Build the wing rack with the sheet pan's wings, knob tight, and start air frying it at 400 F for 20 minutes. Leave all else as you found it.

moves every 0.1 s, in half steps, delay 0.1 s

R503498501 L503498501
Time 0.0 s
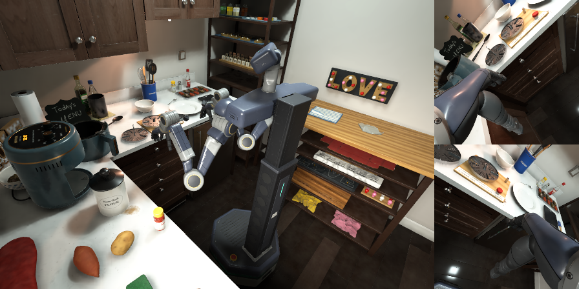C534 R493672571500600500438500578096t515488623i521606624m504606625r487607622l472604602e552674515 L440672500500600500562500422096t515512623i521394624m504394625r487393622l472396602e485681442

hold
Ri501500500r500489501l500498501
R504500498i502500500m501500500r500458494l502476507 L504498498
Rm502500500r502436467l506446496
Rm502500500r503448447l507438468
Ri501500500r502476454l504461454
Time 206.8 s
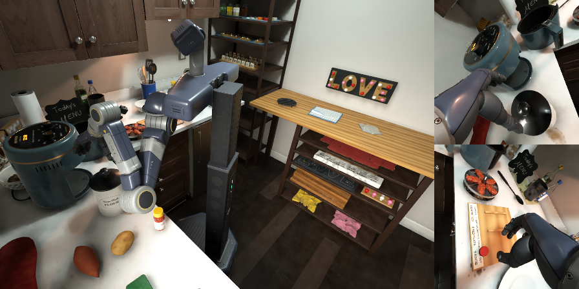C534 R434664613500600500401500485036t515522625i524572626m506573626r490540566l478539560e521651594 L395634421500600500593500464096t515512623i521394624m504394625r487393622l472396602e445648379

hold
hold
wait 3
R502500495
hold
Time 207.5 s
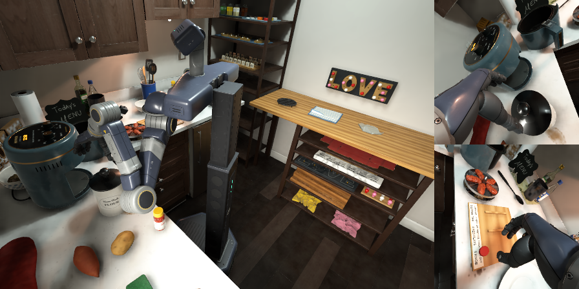C534 R434664613500600500401500485036t515522625i524572626m506573626r490540566l478539560e521651594 L395634421500600500593500464096t515512623i521394624m504394625r487393622l472396602e445648379

hold
R502512499t500499500i500501500
R502528499t500495500i500505500m500504500
R504550500
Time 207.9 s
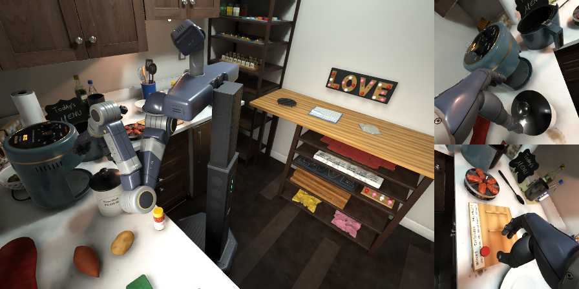C534 R434668612500600500401500485038t515520625i524573626m506573626r490540566l478539560e521653592 L395634421500600500593500464096t515512623i521394624m504394625r487393622l472396602e445648379

R504568500
R504578500e505534463
R504580500
R504572498500502500500
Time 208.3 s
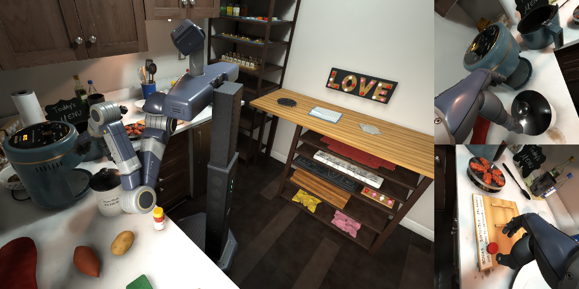C534 R435684613500600500401500485045t515517625i524577626m506576626r490540566l478539560e522660584 L395634421500600500593500464096t515512623i521394624m504394625r487393622l472396602e445648379

R502560499
R502544499
R502528499
R502514499
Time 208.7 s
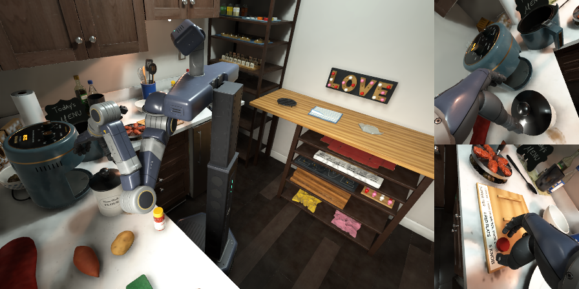C534 R434695613500600500401500486045t515517625i524577626m506576626r490540566l478539560e521665579 L395634421500600500593500464096t515512623i521394624m504394625r487393622l472396602e445648379

hold
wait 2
Rt500507500i500494500m500494500
hold
Rt500507500i500494500m500494500
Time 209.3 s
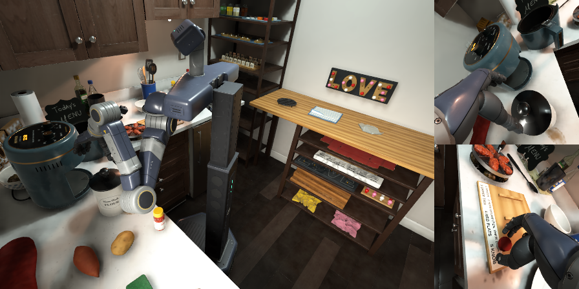C534 R434696612500600500401500486039t515520625i524574626m506574626r490540566l478539560e521665578 L395634421500600500593500464096t515512623i521394624m504394625r487393622l472396602e445648379

Rt500506500i500494500m500494500
Rt500505500i500494500m500494500
Rt500505500i500494500m500494500
Rt500500499i500494500m500499499
